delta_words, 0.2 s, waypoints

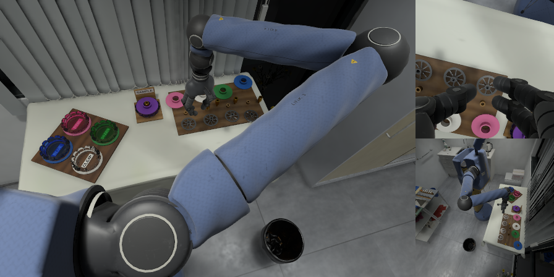R 17 783 614, 0 100 0, -90 0 -43, 22, tips 0 -23 176, 15 21 178, -15 22 178. Base. Camera 1908, 6 86 51, 100 -7 0

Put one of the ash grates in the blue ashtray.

R near 1 tipaway 0t500500500i500500500m500500500 B519470556
